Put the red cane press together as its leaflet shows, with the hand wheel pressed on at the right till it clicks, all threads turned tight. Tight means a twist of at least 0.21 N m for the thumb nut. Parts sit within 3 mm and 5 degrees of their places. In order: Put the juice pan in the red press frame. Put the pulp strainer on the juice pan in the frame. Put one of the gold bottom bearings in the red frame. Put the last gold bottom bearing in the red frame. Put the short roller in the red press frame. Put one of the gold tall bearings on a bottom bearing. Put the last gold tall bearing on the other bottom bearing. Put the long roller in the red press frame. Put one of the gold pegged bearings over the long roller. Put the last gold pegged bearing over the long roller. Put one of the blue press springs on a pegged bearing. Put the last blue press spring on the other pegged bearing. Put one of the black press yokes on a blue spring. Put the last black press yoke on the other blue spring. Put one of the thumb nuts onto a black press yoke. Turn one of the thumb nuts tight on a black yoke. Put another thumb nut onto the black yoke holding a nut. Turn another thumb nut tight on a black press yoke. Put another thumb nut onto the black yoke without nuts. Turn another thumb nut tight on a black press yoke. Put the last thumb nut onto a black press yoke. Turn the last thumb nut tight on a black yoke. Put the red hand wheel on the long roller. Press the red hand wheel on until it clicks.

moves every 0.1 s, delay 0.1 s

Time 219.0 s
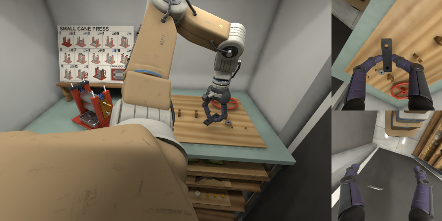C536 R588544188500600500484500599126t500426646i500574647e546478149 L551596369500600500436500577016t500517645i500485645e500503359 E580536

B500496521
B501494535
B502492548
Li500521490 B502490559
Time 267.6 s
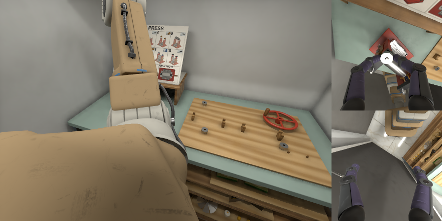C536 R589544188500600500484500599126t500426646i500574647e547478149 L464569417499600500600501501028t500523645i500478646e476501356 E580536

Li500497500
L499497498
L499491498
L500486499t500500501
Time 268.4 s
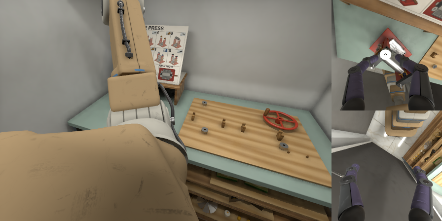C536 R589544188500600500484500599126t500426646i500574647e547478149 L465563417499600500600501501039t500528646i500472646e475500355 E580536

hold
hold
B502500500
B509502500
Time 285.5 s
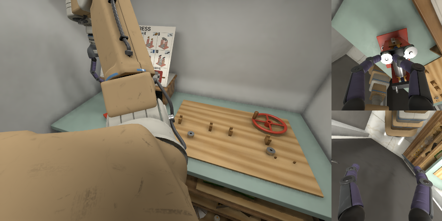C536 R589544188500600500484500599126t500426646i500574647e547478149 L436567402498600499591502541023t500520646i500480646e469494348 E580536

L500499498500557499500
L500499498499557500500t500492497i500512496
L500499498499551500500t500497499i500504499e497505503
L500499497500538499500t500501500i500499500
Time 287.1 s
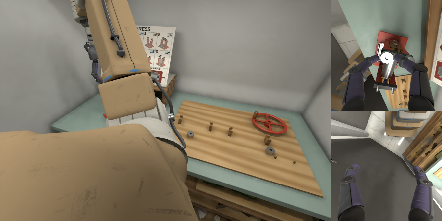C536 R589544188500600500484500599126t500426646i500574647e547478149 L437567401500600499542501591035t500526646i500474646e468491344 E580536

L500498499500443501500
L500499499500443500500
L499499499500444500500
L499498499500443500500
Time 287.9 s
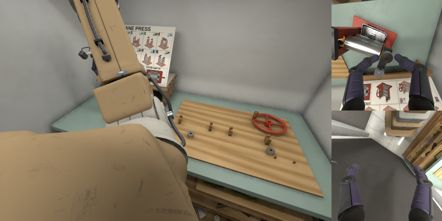C536 R589544188500600500484500599126t500426646i500574647e547478149 L437567401500600500404500528035t500526646i500474646e464491342 E580536

L499498499499444500500
L499499499499443500500
L499499499500444500500
L500499499500444500500
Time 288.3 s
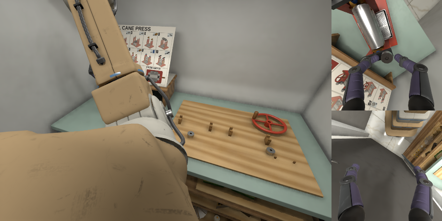C536 R589544188500600500484500599126t500426646i500574647e547478149 L436567401500600500416500446036t500526646i500474646e462494344 E580536

L500499499500443500500e500508508
L499499499499443500500
L499498498499445500500
L500499498500446500500t500495500i500504500e499508507
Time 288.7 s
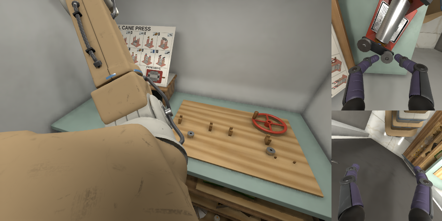C536 R589544188500600500484500599126t500426646i500574647e547478149 L436567401500600500486500401036t500526646i500474646e461497347 E580536

L499499498500450500500e499503502
L499499498500459500500i500504500
L500499499500477500500t500495500i500504500e501501501
Lt500495500i500504500
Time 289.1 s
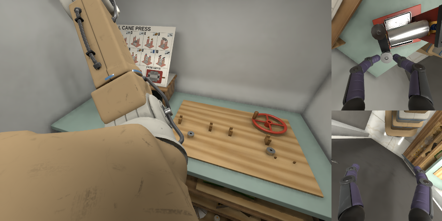C536 R589544188500600500484500599126t500426646i500574647e547478149 L437567401500600500556500417028t500522646i500477646e460500349 E580536

L499498498t500501500i500504500
Lt500498499i500504499
L499499499500503500500t500494498i500510497
L499499499500519500500t500488496i500515494
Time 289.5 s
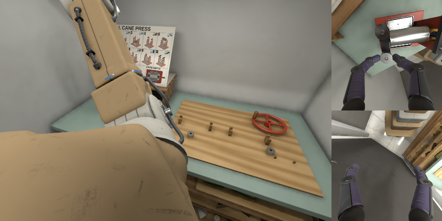C536 R589544188500600500484500599126t500426646i500574647e547478149 L437567401500600500561500421026t500521646i500478647e460499348 E580536

L499498498500538500500i500515495
L499498498500550500500t500488496i500515495
L499498499501555500500
L499498499501556500500
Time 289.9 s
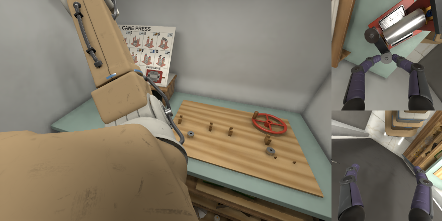C536 R589544188500600500484500599126t500426646i500574647e547478149 L437567401500600499516499401023t500520646i500480646e461496347 E580536

L499498499500557500500
L499498499500557500500
L499498499500557499500
L499498499500558499500
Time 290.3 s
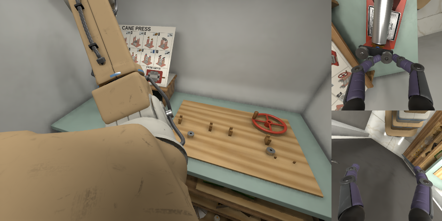C536 R589544188500600500484500599126t500426646i500574647e547478149 L437567401499600499436499423022t500520646i500480646e462493344 E580536

L499498499500557500500
L500498499501558500500
L500498499501558500500
L500498499500557500500
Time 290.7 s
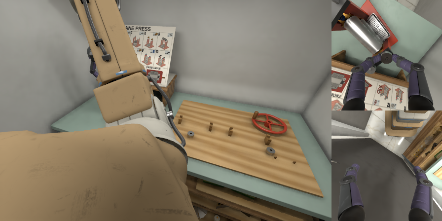C536 R589544188500600500484500599126t500426646i500574647e547478149 L436567401500600499401500489022t500519646i500480646e464491343 E580536

L500498499500557500500
L500498499500558499500
L499498499500557499500
L499498498500557500500
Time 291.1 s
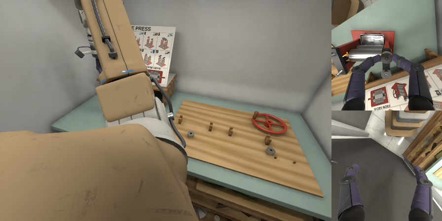C536 R589544188500600500484500599126t500426646i500574647e548478149 L437567401499600499427500569022t500520646i500480646e467490343 E580536

L500498498500558500500
L500498498500558499500
L499498498500558499500
L499498498500558499500
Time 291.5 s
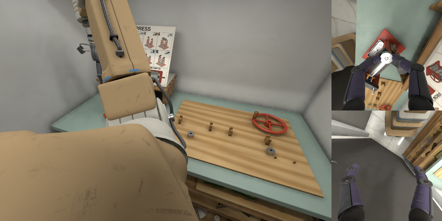C537 R589544188500600500484500599126t500426646i500574647e547478149 L437567401500600499516501599022t500520646i500480646e468490344 E580536

L500498498500558500500e500509509
L499498498500557500500
L499498498500558499500
L499498498500558499500
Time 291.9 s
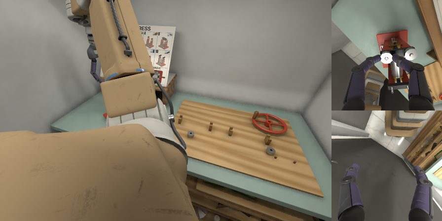C537 R589544188500600500484500599126t500426646i500574647e547478149 L437567401499600500586501552023t500519646i500480646e469493347 E580536

L499498498500557499500
L499498498500557500500
L499499498500556500500t500492497i500512496
L499499499499549500500t500497499i500504499e496504502
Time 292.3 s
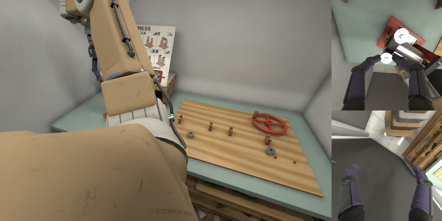C537 R589544188500600500484500599126t500426646i500574647e547478149 L437567401500600500597500478023t500519646i500480646e467496350 E580536

L499498499499537499500t500501500i500499500
L499498498500506499500t500503500i500497500e500496497
L499499499501472500500t500505500i500495500
L500499499500452500500t500506500i500494500
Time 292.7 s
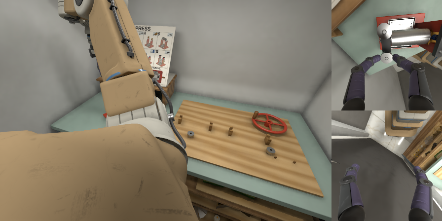C536 R589544188500600500484500599126t500426646i500574647e547478149 L437567401500600499569500428026t500521646i500479647e467497350 E580536

L500499499500445500500t500504500i500496500
L499498499501444501500
L499498499501443501500
L499498499500443500500
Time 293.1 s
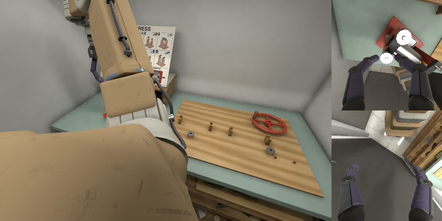C536 R589544188500600500484500599126t500426646i500574647e547478149 L437567401500600499600500497036t500527646i500474647e468493347 E580536

L499498499500443500500i500501500
L499498499500445501500
L499499498500444501500
L500499499501444501500
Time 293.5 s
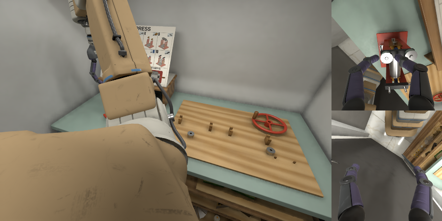C536 R589544188500600500484500599126t500426646i500574647e547478149 L437567401500600499567500574036t500527646i500474647e468491345 E580536

L500498499501444500500
L499498499500443500500
L499499499500445500500
L499499499500443501500
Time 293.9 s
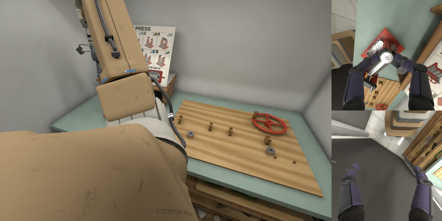C536 R589544188500600500484500599126t500426646i500574647e547478149 L437567401500600500499500600036t500527646i500474647e466490343 E580536

L499498498500443500500
L500498499500443500500
L500499499500443500500
L499499499500445500500
